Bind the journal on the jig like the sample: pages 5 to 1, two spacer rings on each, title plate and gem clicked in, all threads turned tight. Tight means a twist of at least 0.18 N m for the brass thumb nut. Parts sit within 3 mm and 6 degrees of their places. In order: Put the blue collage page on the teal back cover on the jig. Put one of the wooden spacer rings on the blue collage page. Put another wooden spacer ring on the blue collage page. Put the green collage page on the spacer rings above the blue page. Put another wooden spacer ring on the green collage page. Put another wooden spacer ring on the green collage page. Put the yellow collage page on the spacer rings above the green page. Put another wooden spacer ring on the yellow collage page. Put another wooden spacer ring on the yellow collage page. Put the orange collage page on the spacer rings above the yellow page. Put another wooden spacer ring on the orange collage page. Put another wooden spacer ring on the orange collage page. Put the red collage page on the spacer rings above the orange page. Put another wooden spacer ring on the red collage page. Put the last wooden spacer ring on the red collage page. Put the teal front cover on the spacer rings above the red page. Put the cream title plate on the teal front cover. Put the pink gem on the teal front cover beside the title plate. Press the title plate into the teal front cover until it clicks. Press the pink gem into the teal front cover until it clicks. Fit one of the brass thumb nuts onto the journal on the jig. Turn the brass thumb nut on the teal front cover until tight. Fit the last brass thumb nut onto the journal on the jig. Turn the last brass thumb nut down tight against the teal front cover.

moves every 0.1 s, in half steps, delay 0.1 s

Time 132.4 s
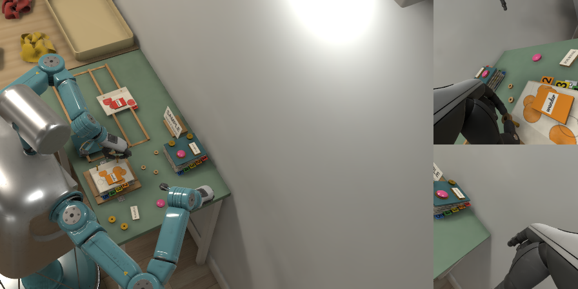C556 R532874437500600500577500564072t515488623i516606624m506544574e493845354 L456900496500600500400500491005t518468606i518439608m506457569e392851556

hold
L500518500
L500536500
L500538500
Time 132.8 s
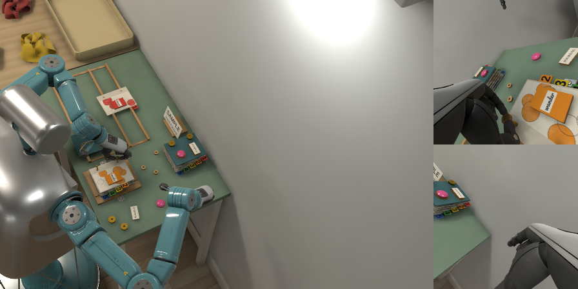C556 R532874437500600500577500564072t515488623i516606624m506544574e493845354 L456902495500600500400500492005t518468606i518439608m506457569e392852556

L500526500t499499500
L500514500t499500500i500501500
Lt500501500i500499500
Li500498500
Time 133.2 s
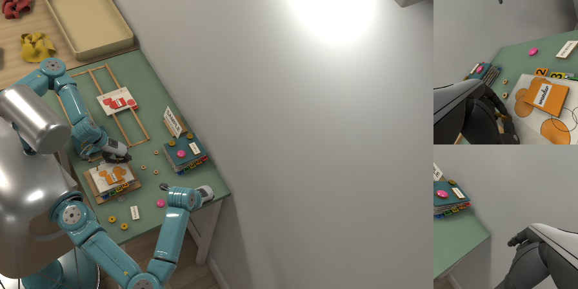C556 R532874437500600500577500564072t515488623i516606624m506544574e493845354 L456907495500600500400500492005t518468606i518439608m506457569e392856556

Lt501502500i500497500
Lt500503500i499497500
Lt500504500i499496500
Li499496500
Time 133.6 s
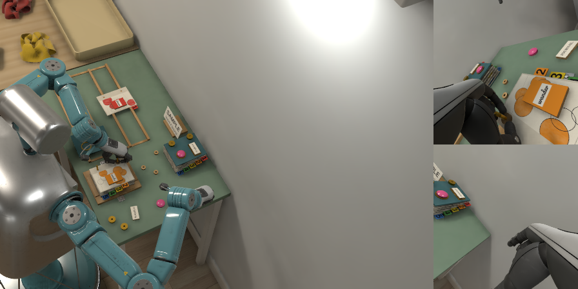C556 R532874437500600500577500564072t515488623i516606624m506544574e493845354 L456907495500600500400500491009t518471606i518437607m506457569e392856556

Lt500501500
Li500498501
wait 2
L502468500500502500500e504472502
L506440501500506500500
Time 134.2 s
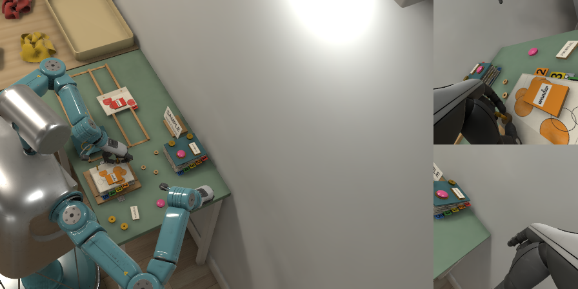C556 R532874437500600500577500564072t515488623i516606624m506544574e493845354 L456907495500600500400500491013t518473606i518433608m506457569e392856556

L522436503500522502500m500500502
L540454505500540502500t499500500m500500503
L561488510500558500500m500500504
L573522511500570500500
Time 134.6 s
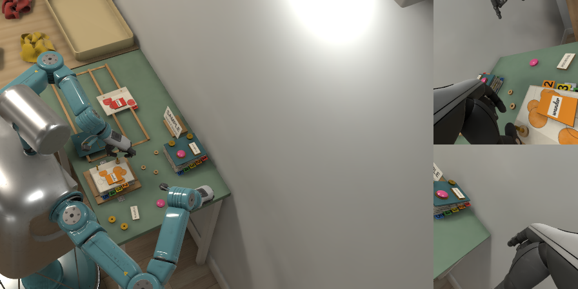C556 R532874437500600500577500564072t515488623i516606624m506544574e493845354 L460896496499600500400499507013t518473606i517433608m506457571e392848557

L577548512500574500500
L575562512500572498500
L561566510498560498500
L545560508498544498500
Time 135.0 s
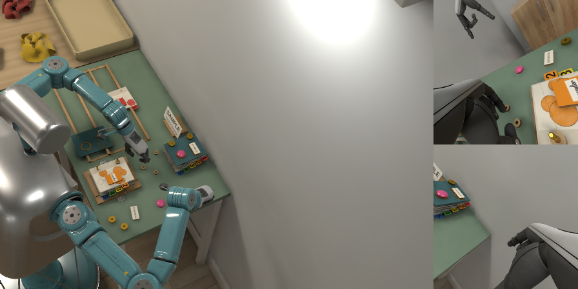C556 R532874437500600500577500564072t515488623i516606624m506544574e493845354 L475904498499600500416499555013t518473606i517433608m506457574e397853553

L524538503500526498500
L508516501
hold
hold
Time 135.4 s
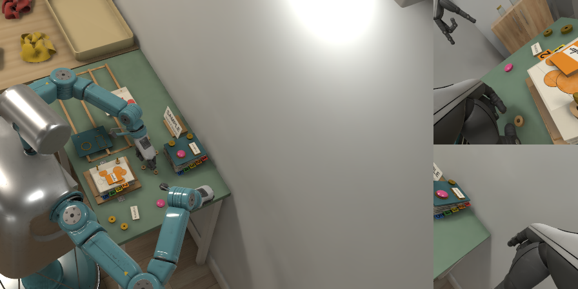C556 R532874437500600500577500564072t515488623i516606624m506544574e493845354 L482912499500600500430500571013t518473606i517433608m506457574e402860548

L496510498
L493520493
L493526493
L496526498
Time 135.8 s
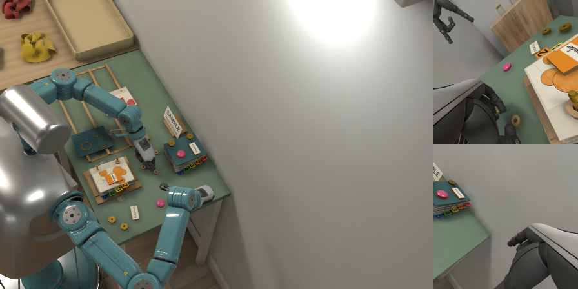C556 R532874437500600500577500564072t515488623i516606624m506544574e493845354 L481914498500600500430500571013t518473606i517433608m506457574e402861548

L498524500
L498520500e500502498
L500512500
hold
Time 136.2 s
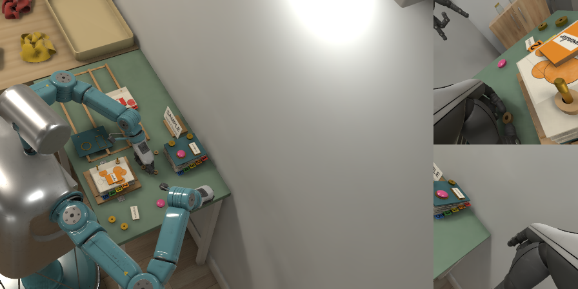C556 R532874438500600500577500564072t515488623i516606624m506544574e493845354 L480919498500600500430500571013t518473606i518433608m506457574e401863548

L500504500
Lt500497500i500502500
Lt500495500i500504500
hold
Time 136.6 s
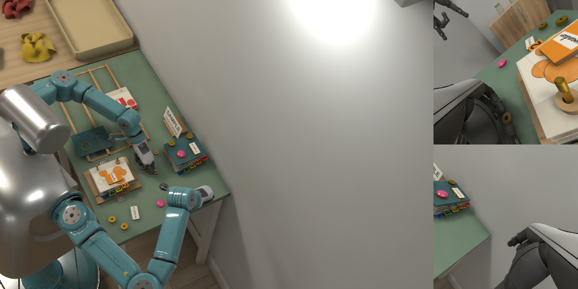C556 R532874437500600500577500564072t515488623i516606624m506544574e493845354 L481919498500600500430500571011t518471606i518434607m506457574e401863548

Li500504501
Li500504501
Lt500498500i500504500
Lt500502500i500501500
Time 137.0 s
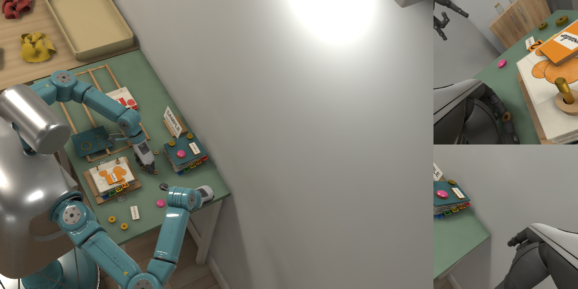C556 R532874437500600500577500564072t515488623i516606624m506544574e493845354 L481919498500600500430500571006t517468606i518438608m506457574e401863548

Lt500501499m500500499
Lm500500497
L498502502t500498499i500502499
L498500502m500500497
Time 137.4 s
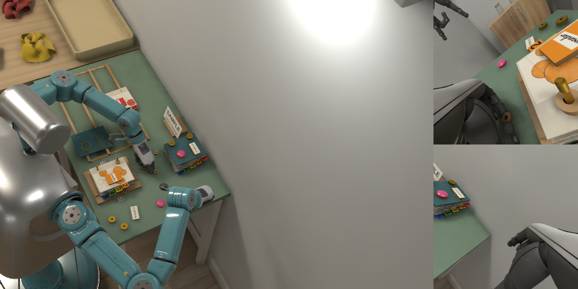C556 R532874437500600500577500564072t515488623i516606624m506544574e493845354 L481919498500600500430500571007t517469606i518439607m506457572e401863548

Li500502500
hold
hold
hold
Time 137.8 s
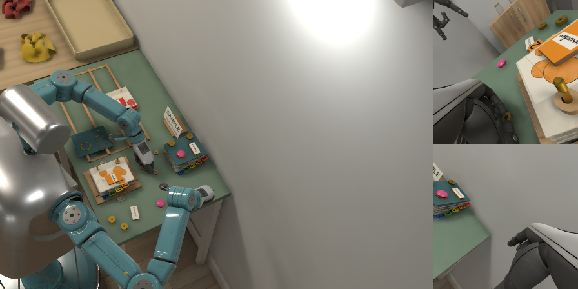C556 R532874437500600500577500564072t515488623i516606624m506544574e493845354 L480919498500600500430500571005t517468606i518439608m506457569e401863548

L500488500
L498474500
L490450497500504500500
L479430493500508500500
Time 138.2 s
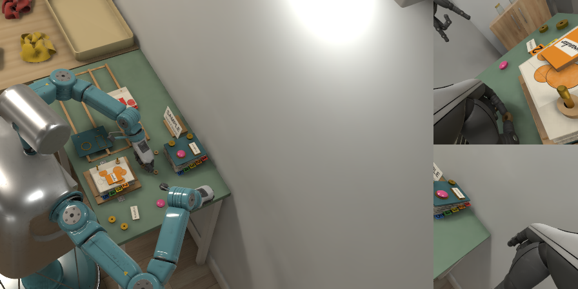C556 R532874437500600500577500564072t515488623i516606624m506544574e493845354 L480916498500600500430500571005t517468606i518439608m506457569e401861548

L455420486500516500500
L434422480500524500500
L417434473500530500500e466466528
L407444472500534500500e464470528
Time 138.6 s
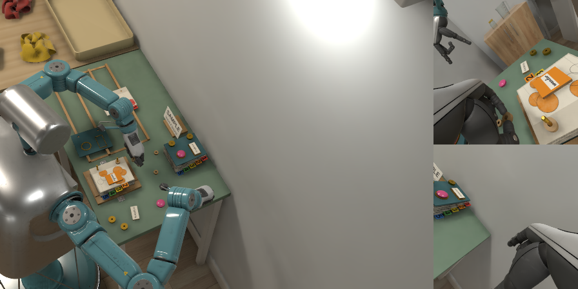C556 R532874438500600500577500564072t515488623i516606624m506544574e493845354 L469899495501600500440500580005t517468606i518439608m506457569e397854553

L401456469500536502500e462480525
L397466469500538502500e465490520
L401480469500536502500e467498518
L415494473500532502500e474504513
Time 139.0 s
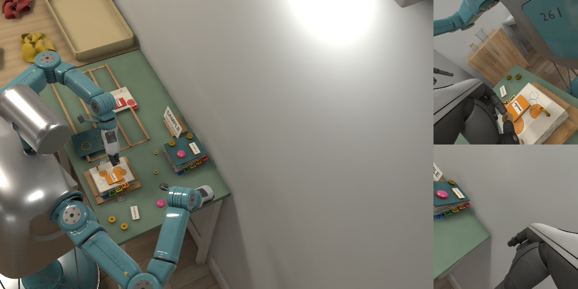C556 R532874437500600501577500564072t515488623i516606624m506544574e493845354 L449891488501600501462500593005t517468606i518439608m506457569e390850558

L446512483500522502500e483510510
L475520493
L492518497
hold
